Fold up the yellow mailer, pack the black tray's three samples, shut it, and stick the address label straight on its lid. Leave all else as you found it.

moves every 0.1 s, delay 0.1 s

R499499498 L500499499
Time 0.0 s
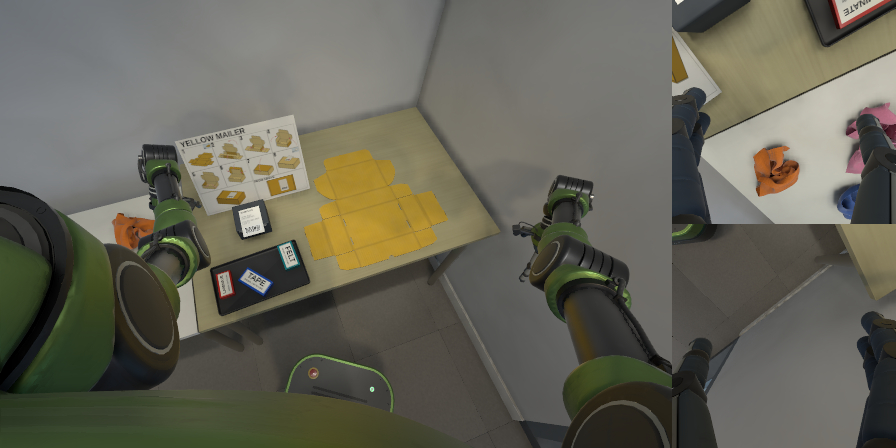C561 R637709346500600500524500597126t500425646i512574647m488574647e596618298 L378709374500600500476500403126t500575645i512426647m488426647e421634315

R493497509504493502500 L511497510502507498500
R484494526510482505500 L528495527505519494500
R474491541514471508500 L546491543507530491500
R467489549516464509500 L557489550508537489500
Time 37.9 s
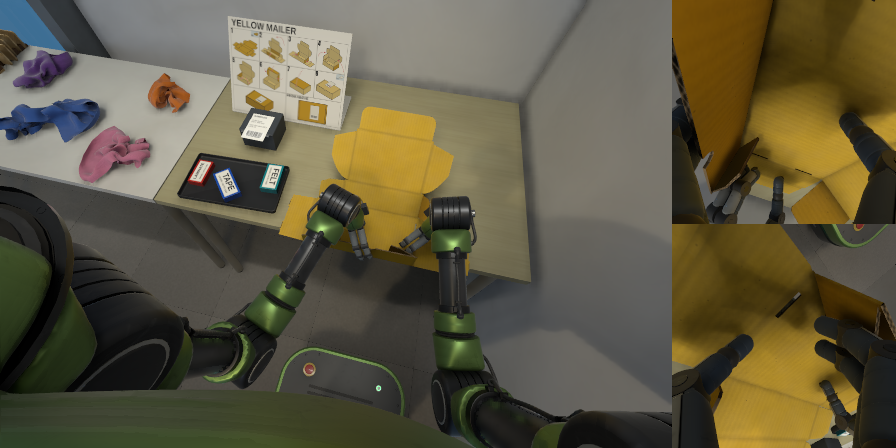C561 R554690348471596504423479440054t500464646i512534647m488535646e555653252 L518693353532593483499518598101t500559646i512442646m488441646e453653274

R537487482508491487500i500503500 Lt500498500m500504501
R532487483507487487500i500501500
R522490488505489489500
Ri500499500 Lm500504501
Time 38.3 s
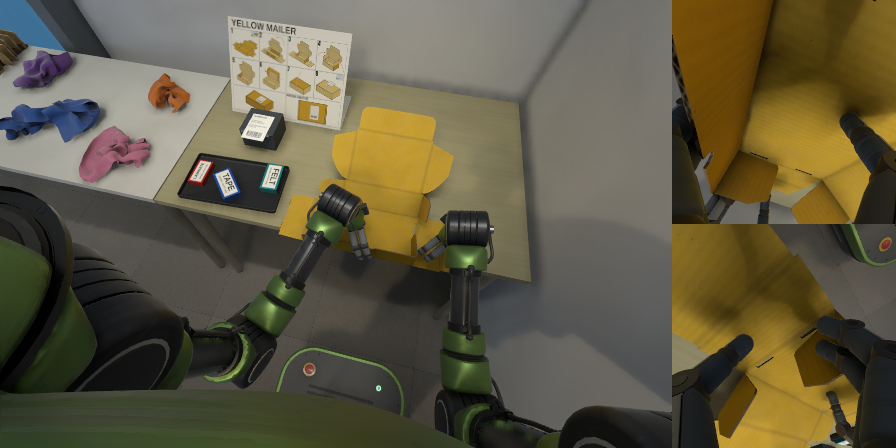C561 R566686343483598511426494433055t500464646i512536646m488535646e555654243 L517693353532593483499518598101t500559645i512442646m488441646e453653275

R505498497 Lt500498501
hold
Lm500504501
hold
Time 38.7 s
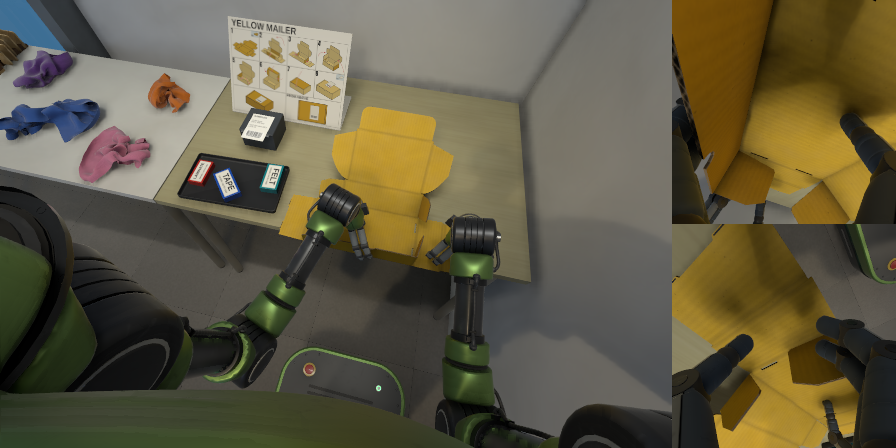C561 R569684342488598512430500429055t500464646i512536647m488535646e554654240 L518693353532593483500519598101t500560645i512442646m488442647e453653275

R501500498501500499500
R507499491505501492500 Lt500497502
R514499483511501484500
R519498476515502478500
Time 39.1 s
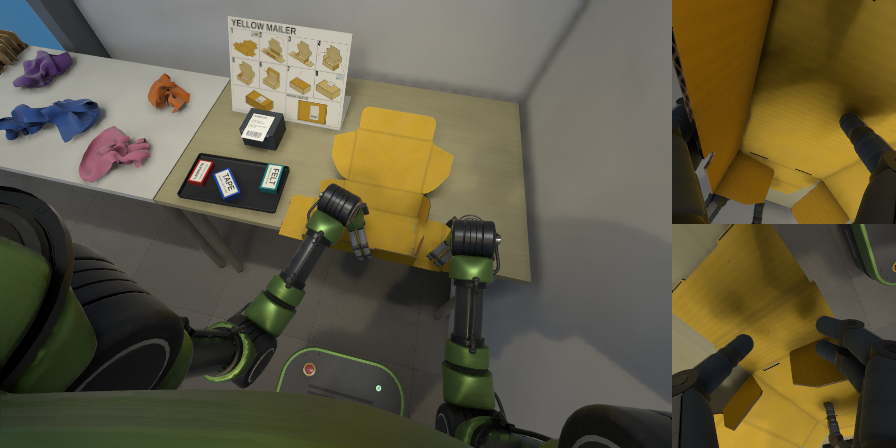C561 R570684340491599515430505429055t500464646i512536647m488535646e554654239 L517693353532593483499518598100t500559645i512442646m488442647e453653274

R522497473518502475500
R523497472519502474500
R524498472519502473500
R523500473518501473500
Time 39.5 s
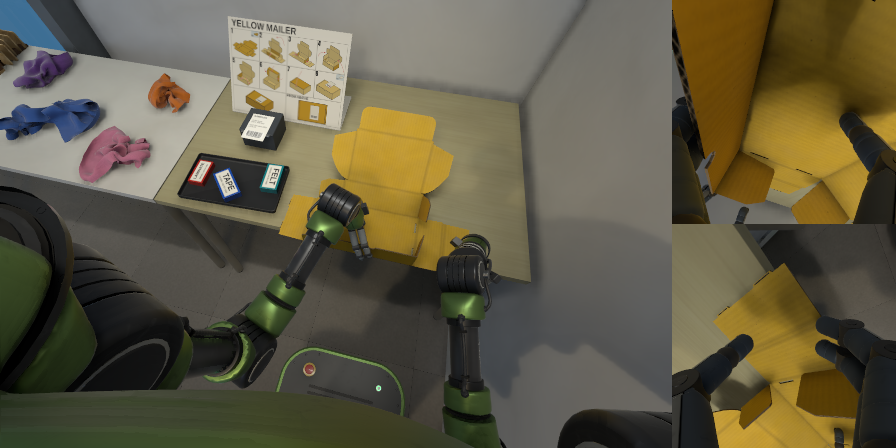C561 R578684333517593532433535435055t500464646i512536647m488535646e553652221 L517692353532593483499518598100t500559646i512442646m488443647e453653275

R520504476518501474500
R511516484516501476500 Lt500497500m500502500
R501527494515501479500
R494534504513501483500
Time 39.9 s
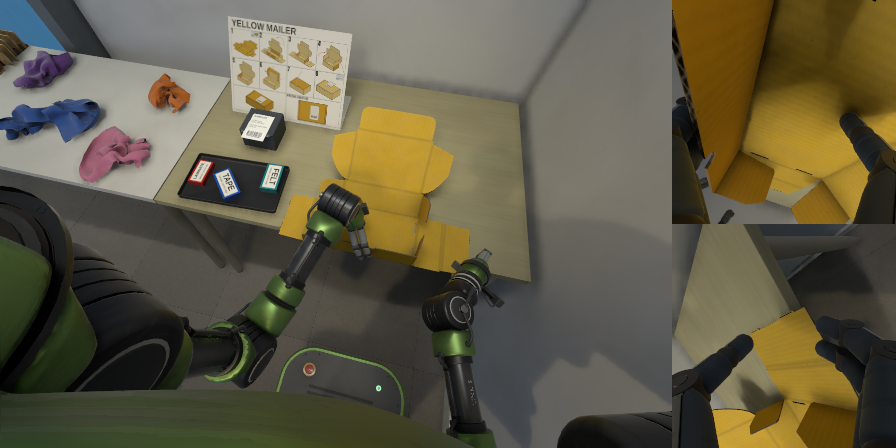C560 R584685326542578547445563445055t500464646i512536647m488535646e555648205 L518692353532593483499518598100t500560646i512442646m488443647e453653275

R492534511511501486500
R495524518508501491500
R500513523
R506502523
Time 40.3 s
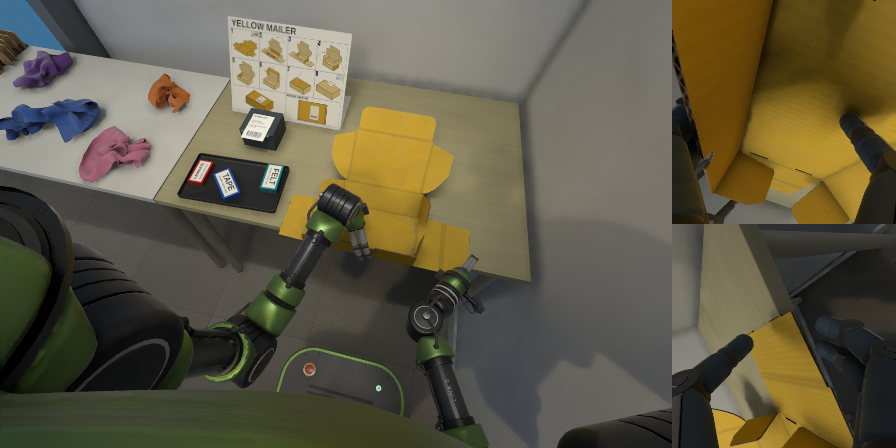C561 R583695331553565555455576454055t500464646i512536647m488535646e559650210 L517693353532593483499518598100t500559645i512442646m488442646e453653275

R509495518
R512489507
R513483498499500500500
R511475493498501502500 Lt500497502m500502501
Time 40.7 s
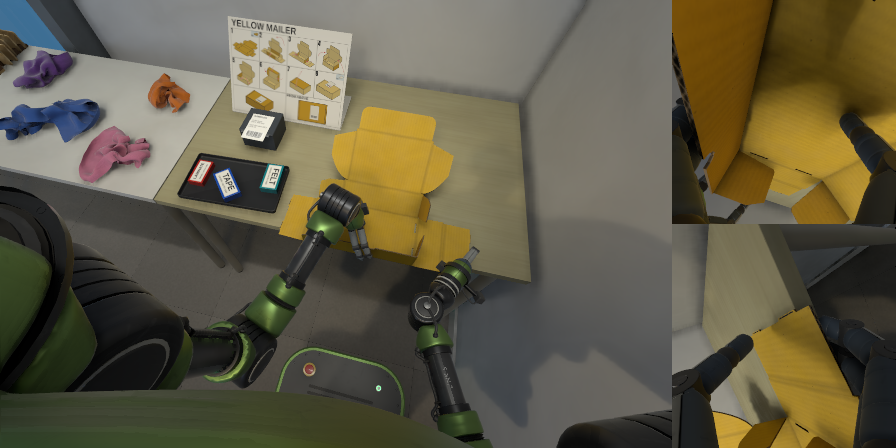C561 R586693334553564555455577454056t500464646i512536647m488537647e557650213 L518693353532593483499518598100t500559645i512442646m488442646e453653275

R505468494495502505500m500498500
R498465498493501511500
R492466502490498518500m500497500
R488471506490495523500
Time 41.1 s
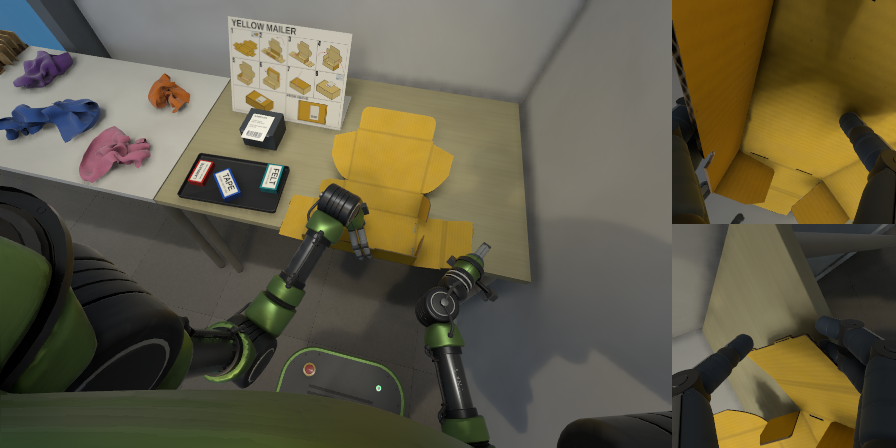C561 R587684333549571551449571451055t500464646i512536647m488537647e556650210 L517692353532593483499518598101t500559646i512442646m488442647e453653275

R486476508490492527500
R485482509492490529500
R485487509493489530500m500498500
R484492509494489530500
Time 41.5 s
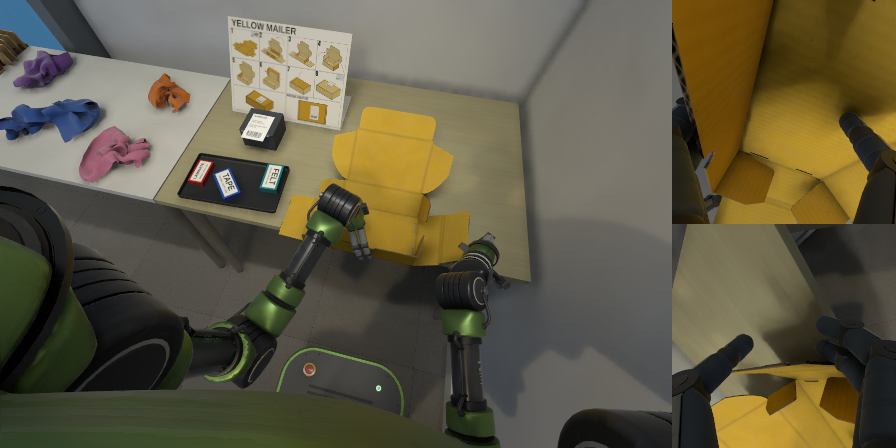C561 R583678335524586545436549440055t500464646i512536647m488535647e553651213 L517692353532593483499518598101t500559646i512442646m488441647e453653275

R484495510495489531500 Lt500497500
R485498510495489531500 Lm500503500
R485499511495488531500
R485500511495486530500 Lt500496501
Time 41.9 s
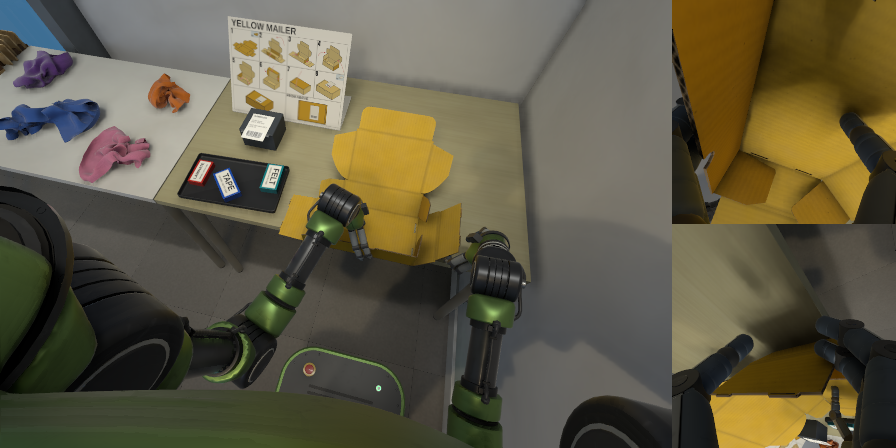C561 R578677337490591541432523431054t500464646i512536647m488535647e550652221 L517693353532593483499518598101t500559645i512442646m488442647e453653275

R485501512494485529500
R486502512494484528500m500500499
R487502512494484527500
R487502512493484528500
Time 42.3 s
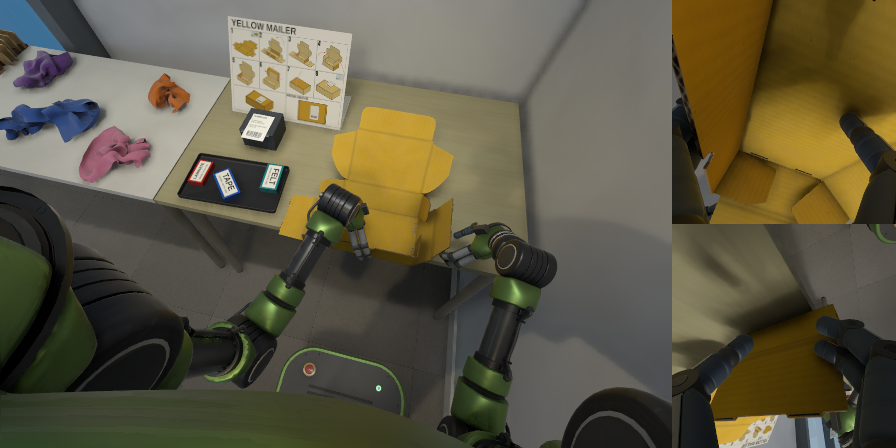C561 R572678341453583529442496419054t500464646i512536647m488534646e553654235 L517693353532593483499518598100t500559645i512442646m488442646e453653275

R487502512493484528500m500501500 Lm500503501
R487502511493486529500
R487502511493487528500m500501501
R490500517493491525500m500501501
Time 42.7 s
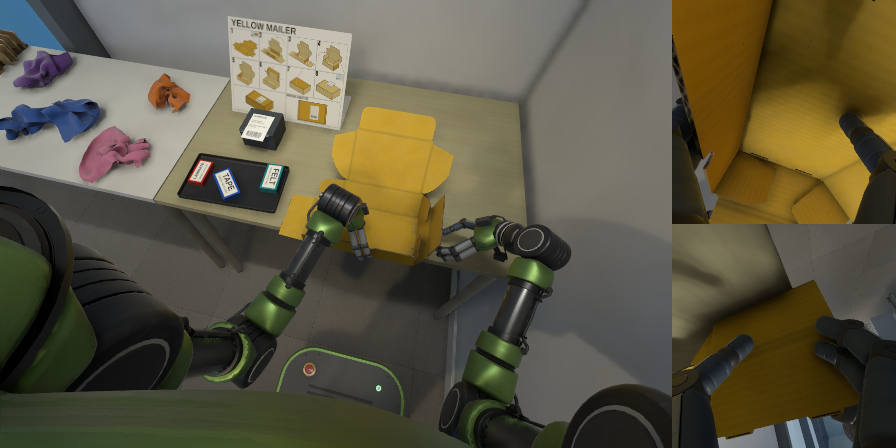C561 R568678344429569516458477412054t500464646i512536647m488535646e558654245 L517693353532593483499518598100t500559645i512442646m488442646e453653274

R493499522494494520500m500501501
R496498519495497513500
R497498512
hold
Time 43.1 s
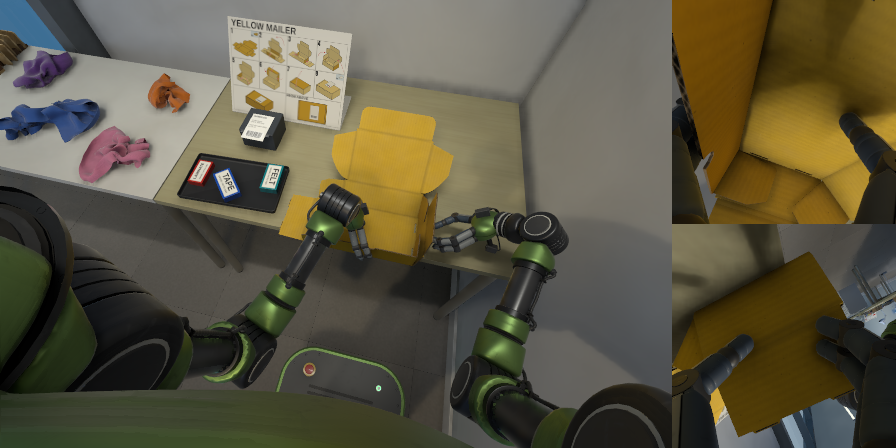C561 R565678349415553506471464412055t500464646i512536647m488536647e564652255 L517693353532593483499518598100t500559645i512442646m488442646e453653274

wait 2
Lt500497502m500503501
R500500501t500496500i500504500m500504500
R502501505499501501500t500487500i500512500m500514499
R504502511t500479500i500520500m500525499 Lt500497501
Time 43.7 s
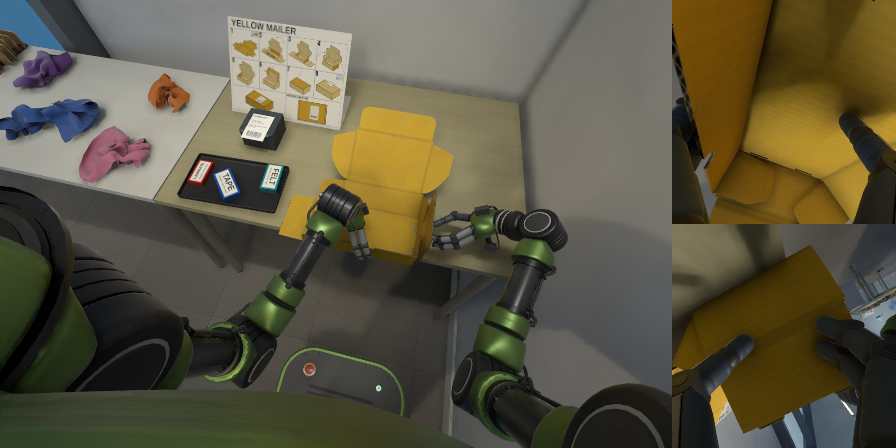C561 R565677350415552506471463412056t500463646i512536647m488536647e565652257 L517692353532593483499518598100t500559646i512442646m488442647e453653275

R506502515498501501500t500477500i500523500m500535497
R506502517497501501500t500478500i500521500m500536495
R507502517497501501500i500514500m500528494
R507502518497501501500t500490499i500510499m500517494
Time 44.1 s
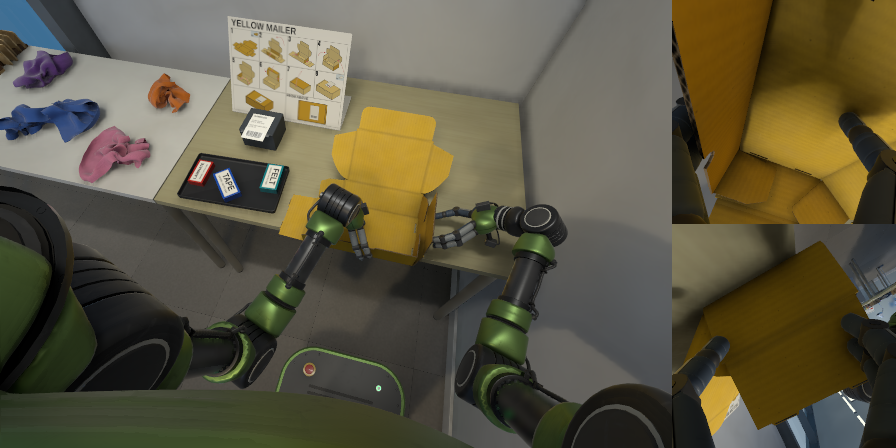C561 R567678354414551505471461413110t500438646i512560647m488570645e567650261 L517692353532593483499518598100t500559646i512442646m488442647e453653274

R507502517497501501500m500507497
R507502518497501501500t500498500m500500501 Lt500498500
R507502517497501501500i500502500m500495503
R507502518497501501500m500492504
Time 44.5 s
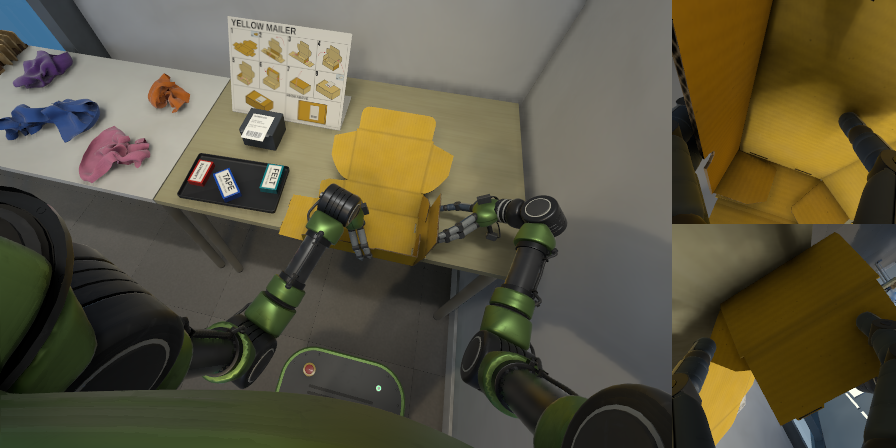C561 R569679360413550504471457415126t500428645i512570646m488587640e571648268 L517692353532593483499518598100t500559646i512442646m488442647e453653274

R507501518m500489505
R507502517498501501500m500489504
R507501517497502501500m500489504
R507502517m500490503
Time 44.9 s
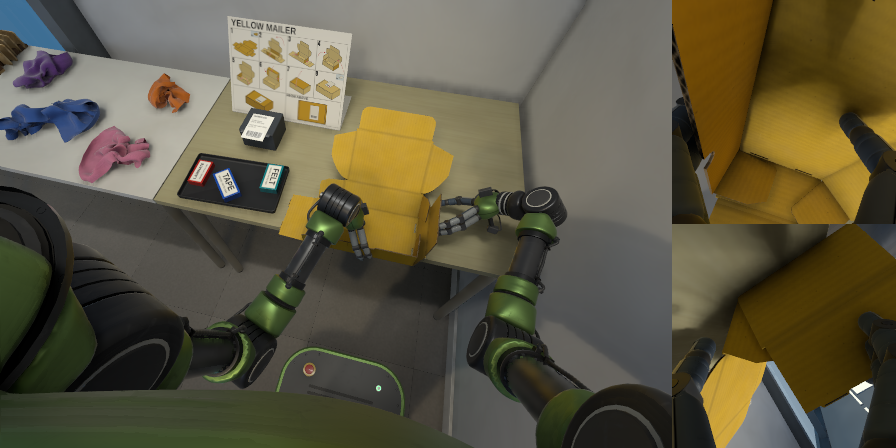C561 R571679365413549503471455416126t500429646i512571646m488578645e573646272 L517693353532593483499518598100t500559645i512442646m488442647e453653274

R506502519497501501500m500492502
R504502519497500502500
R496502518496497506500
R488502515496494509500
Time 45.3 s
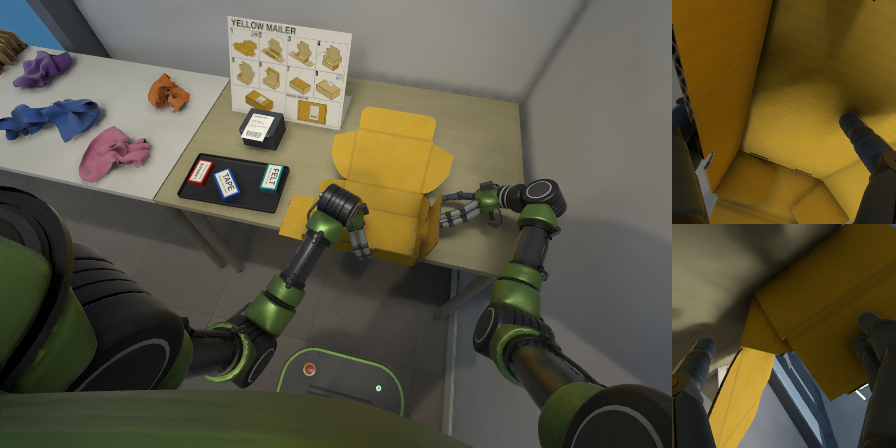C561 R574680371412547502472451418124t500429646i512571646m488568647e577641280 L517693353532593483499518598100t500559645i512442646m488442647e453653274

R481502512496491512500m500499500
R477501509496491512500m500500501
R478499501499492511500m500501500
R481497492501494508500 Lt500498501
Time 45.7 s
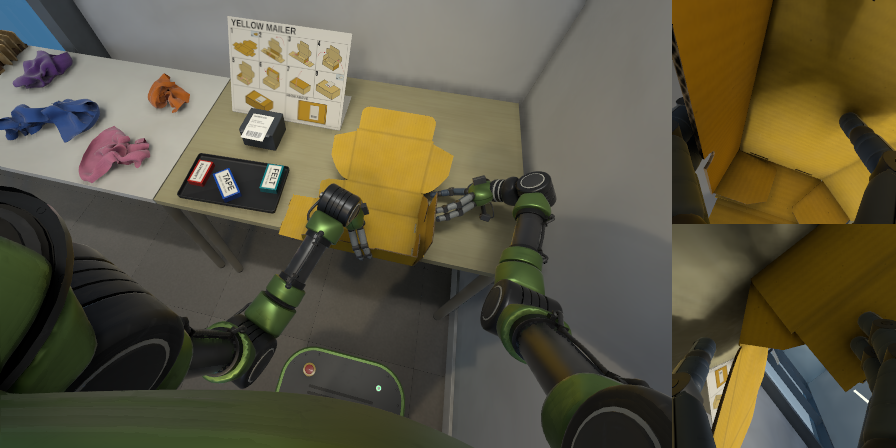C561 R569681374407537494484445418124t500429646i512571646m488568647e579636287 L517693353532593483499518598100t500559645i512442646m488442647e453653274

R484495484504496506500
R487494479505498504500m500501499
R488494477506500503500
R489494476506501503500m500502499 Lm500503500
